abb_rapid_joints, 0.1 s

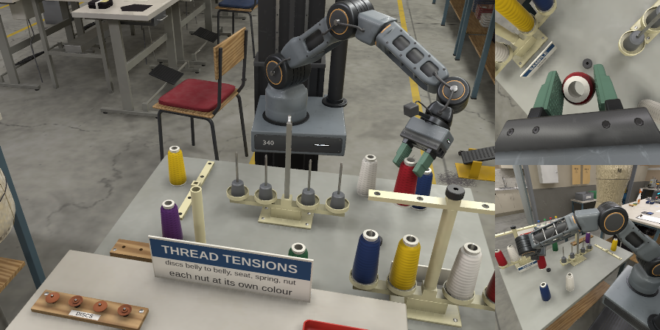R joints -45 43 73 -48 71 -72, 551 305 988, 51 -48 -71, -69 -73 0, 42. Torso joints 462. Camera 1496 58 1566, -84 -11 -53, -12 99 -2
MoveAbsJ [-45.0,42.6,72.6,-48.0,71.3,-72.5], vmax, fine, tool0;
g_MoveTo 42.0;
Set_torso [462.2];

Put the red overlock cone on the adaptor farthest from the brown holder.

MoveAbsJ [-42.0,32.6,81.0,-48.2,70.7,-75.7], vmax, fine, tool0;
g_MoveTo 38.6;
